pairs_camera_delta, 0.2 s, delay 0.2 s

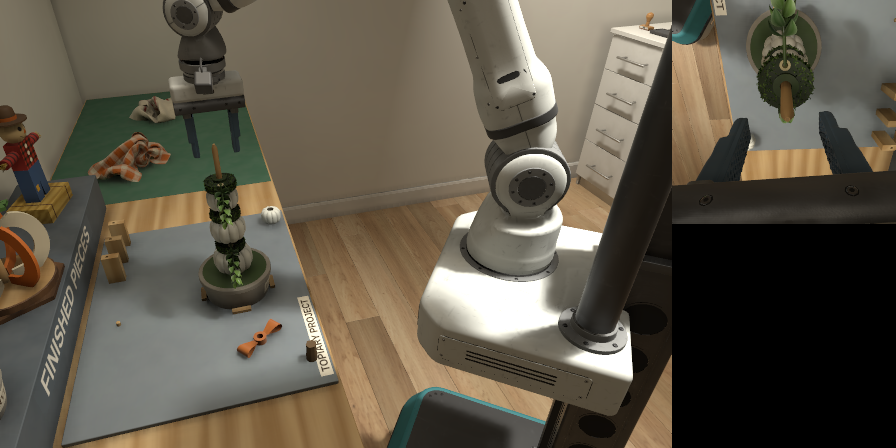R -206 -133 853, 0 81 59, -95 19 -25, 56. Base. Camera 668, -2 -83 -55

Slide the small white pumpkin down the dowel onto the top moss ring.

position x=+9 y=+5 z=+106 rotation rx=-0.7 ry=-4.6 rz=-3.5
